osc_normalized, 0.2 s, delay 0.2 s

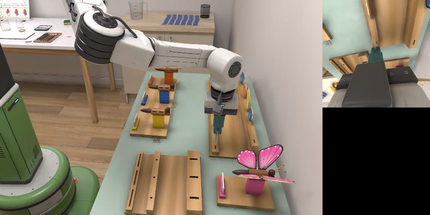R 790 -233 96, 0 0 -100, 99 -11 0, 2. Base. Camera 630 -910 638, -2 83 -56, 100 2 -2

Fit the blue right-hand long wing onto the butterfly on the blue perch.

[-0.017, 0.011, 0.105, 0.014, 0.014, -0.028, 1.00, 0.000, 0.000, 0.000]
